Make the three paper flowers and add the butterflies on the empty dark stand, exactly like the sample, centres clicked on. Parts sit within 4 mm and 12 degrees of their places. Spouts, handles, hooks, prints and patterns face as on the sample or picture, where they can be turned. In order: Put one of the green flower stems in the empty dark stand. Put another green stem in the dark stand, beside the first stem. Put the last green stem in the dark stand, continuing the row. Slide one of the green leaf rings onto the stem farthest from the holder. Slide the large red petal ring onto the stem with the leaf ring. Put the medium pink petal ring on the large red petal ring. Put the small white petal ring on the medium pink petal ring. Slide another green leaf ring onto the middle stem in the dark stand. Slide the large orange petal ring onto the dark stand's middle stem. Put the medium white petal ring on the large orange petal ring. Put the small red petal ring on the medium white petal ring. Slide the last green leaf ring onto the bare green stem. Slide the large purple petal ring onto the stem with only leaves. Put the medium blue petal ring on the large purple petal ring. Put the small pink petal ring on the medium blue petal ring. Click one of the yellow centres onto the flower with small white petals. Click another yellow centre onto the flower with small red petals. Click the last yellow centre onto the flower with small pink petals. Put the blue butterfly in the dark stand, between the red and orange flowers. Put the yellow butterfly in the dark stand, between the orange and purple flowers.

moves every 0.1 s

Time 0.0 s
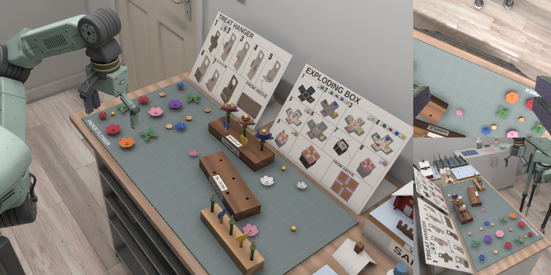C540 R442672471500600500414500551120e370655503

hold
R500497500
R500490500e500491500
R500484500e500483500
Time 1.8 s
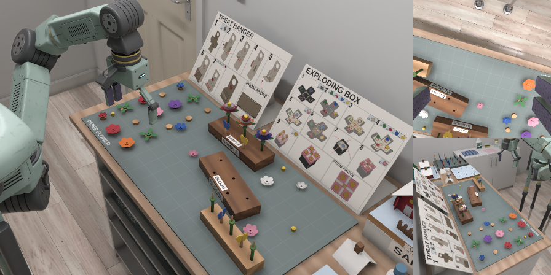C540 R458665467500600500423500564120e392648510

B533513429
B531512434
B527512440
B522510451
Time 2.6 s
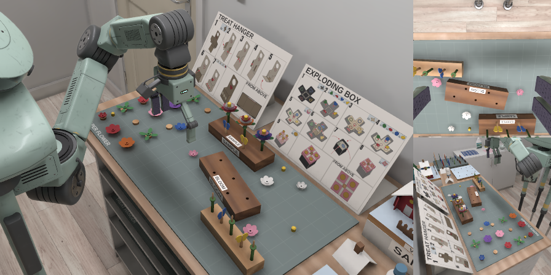C540 R481665455500600500443500582120e429648514

hold
hold
R501501500500499500460
R504505498500493500460
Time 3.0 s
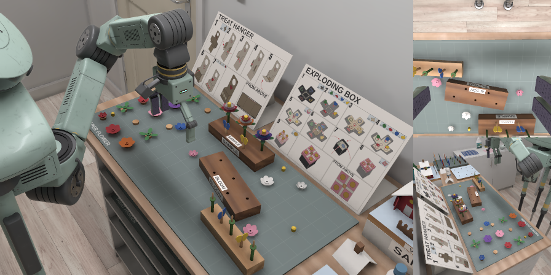C540 R481665455500600500442500582119e429648514

R507510496500487500460
R510513495500483500460
R510514495500482500460
R511515495500481500460
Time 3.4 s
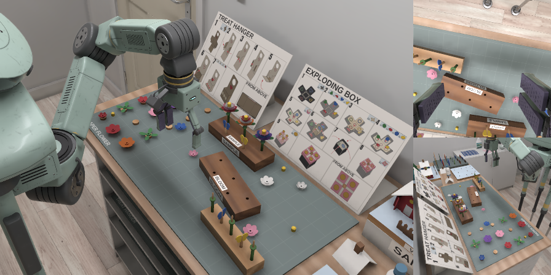C540 R485670453500600500426499567089e427645513

R510514495500481500460e502498498
R510514495500482499460e508504501
R510514495500482499460e513509503
R511514495499482500466e513509502
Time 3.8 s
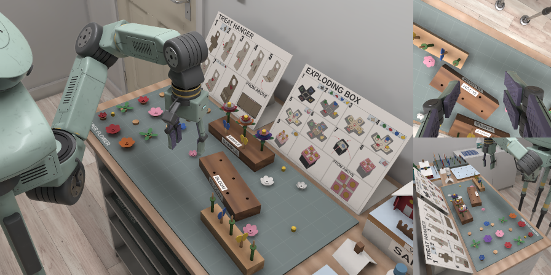C540 R489676451500600501410500544052e430646513

R510515495499482500500e509505500
R510515496500482500500e509504500
R510514496500481500500e512507501
R510514495500481500500e515511502
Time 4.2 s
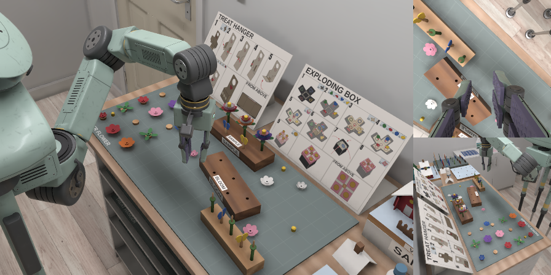C540 R493682449499600500402499519028e435648513

R510515495500482499500e514511501
R509515495500482499500e510506499
R509515496500481500500e510506499
R509514496500482500500e512508500
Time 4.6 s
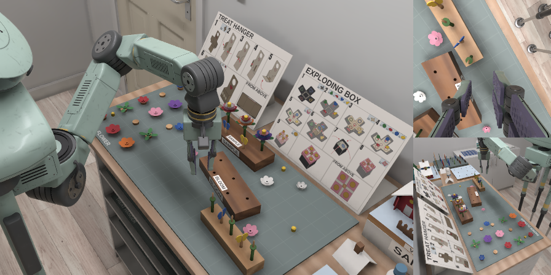C540 R497689447500600500400500492027e440652513

R510516495500482500500e509506500
R509516495500482500500e505501498
R509516496500481500500e507504499
R508515496500481499500e510510501
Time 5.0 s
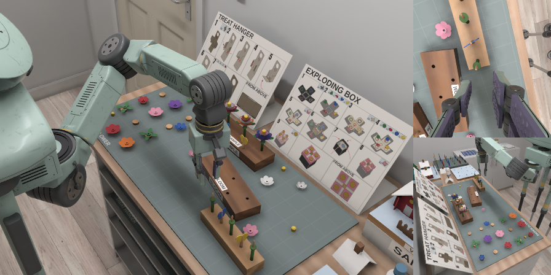C540 R501695446499600500406499466028e444654512

R508516496500482499500e508507500
R505515497500484500500e504503499
R504513498500486500500e504505501
R502508499500491500500e503506502
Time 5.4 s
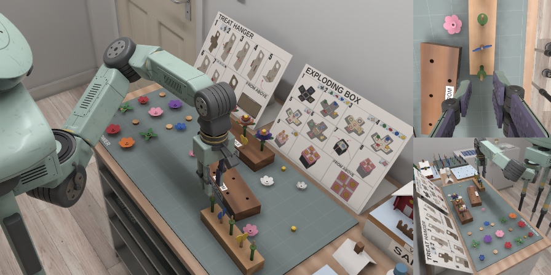C540 R504702444500600500417500444028e447656512

hold
hold
hold
hold
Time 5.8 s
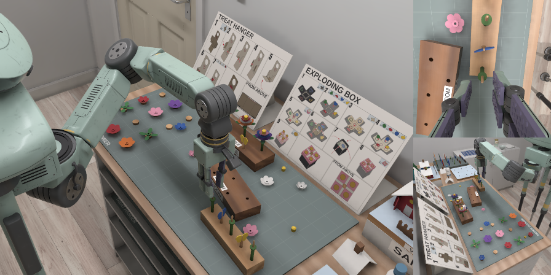C540 R504702444500600500419500441028e447657513

R501509500
R501519500
R500523500
R500520500
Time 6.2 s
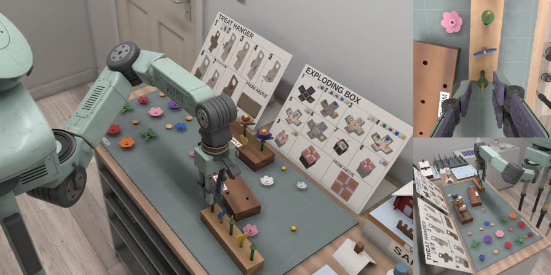C540 R504710444500600500419500442027e448660514

R500515500
R500512500499500499481
R500507500
R500503501500500500500
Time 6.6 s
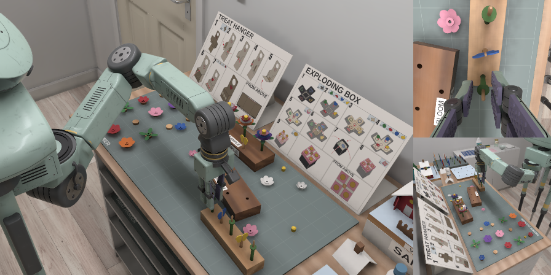C540 R504714444500600500419500442020e447662515

hold
R500499500
R500490500
R500480501
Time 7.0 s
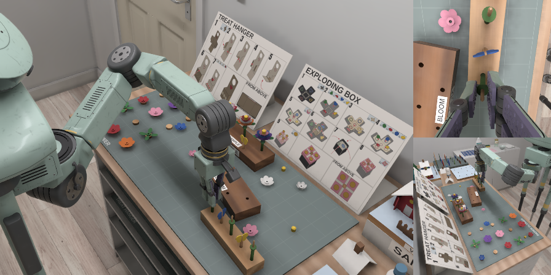C540 R504711444500600500419500442013e447661514

R501474505
R502473513
R504479529
R506488543
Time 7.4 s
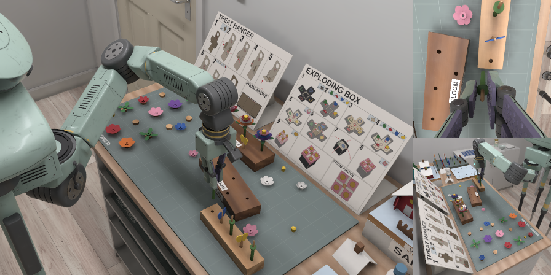C540 R505702453500600500419500442013e444659515

R508496552
R508501555
R508505554
R508506553
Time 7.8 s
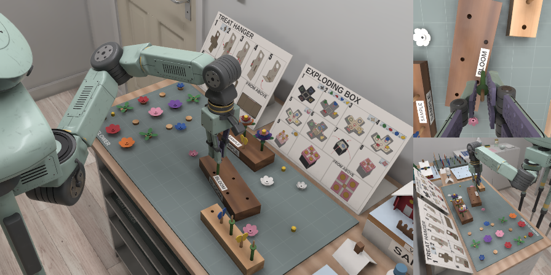C540 R508702475500600499419499442013e435664521

R507507549
R506507545
R505507533e489500503
R503507521e490492500
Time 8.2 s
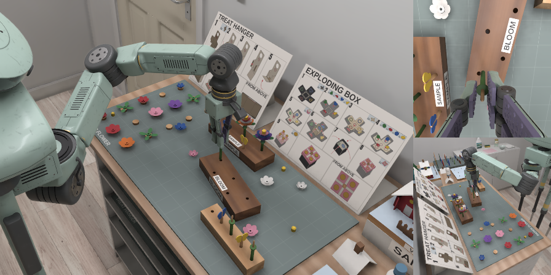C540 R510705492500600499419499442013e429668524

R502504509e492491499
hold
R500500500
hold
R500501500
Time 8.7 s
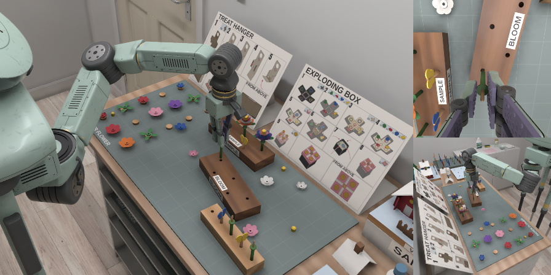C540 R511706493500600500419500442013e428665523

R500503500
R501507500
R501511500
R500514500
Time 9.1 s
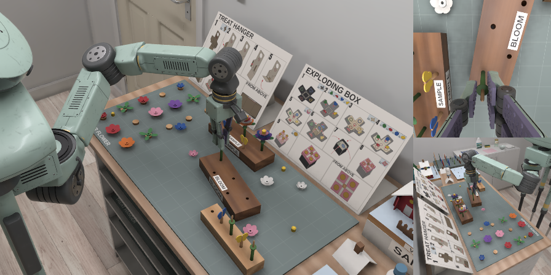C540 R511709493500600500419500442013e428666524

R500516500
R500515500
R500510500
hold
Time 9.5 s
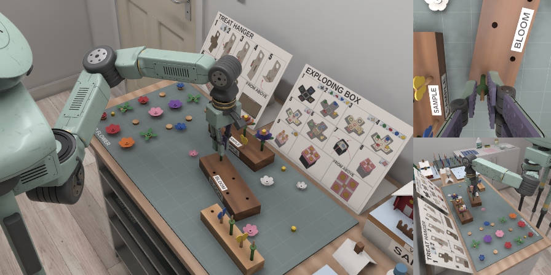C540 R511714493500600500419500442013e428669525

hold
R500501500500500500514
hold
hold
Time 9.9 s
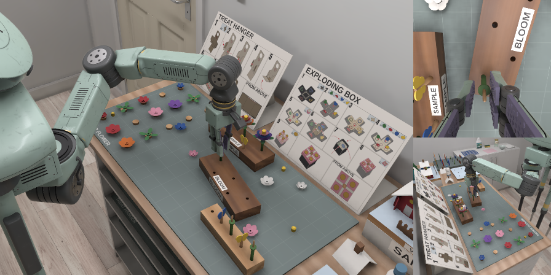C540 R511714493500600500419500442023e427669525

hold
hold
hold
R500495499
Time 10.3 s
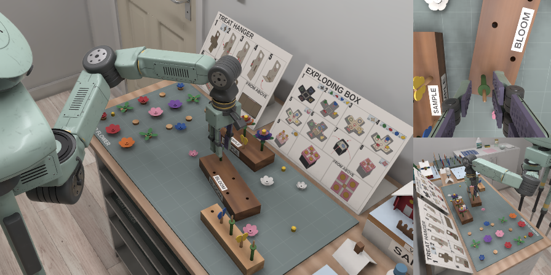C540 R511714493500600500419500442027e427669525

R501488498
R507484489
R516485476
R521489462
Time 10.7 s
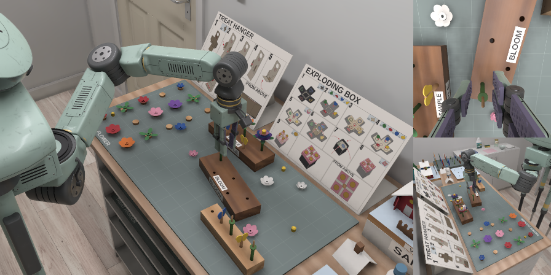C540 R515708486500600500419500442027e432666522

R522492453
R514494449
R503494447
R494494445
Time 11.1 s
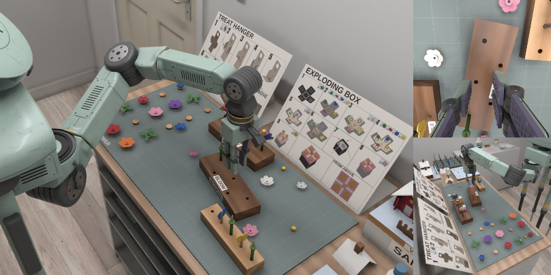C540 R520705465500600500419500442027e445661516

R488494446
R486495446
R488495445e527501484
R493495446e533505481
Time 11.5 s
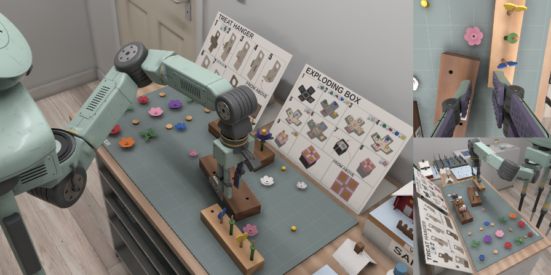C540 R515703442500600500419501442027e454657509

R499496450
R501498459
R501502471
R501504485
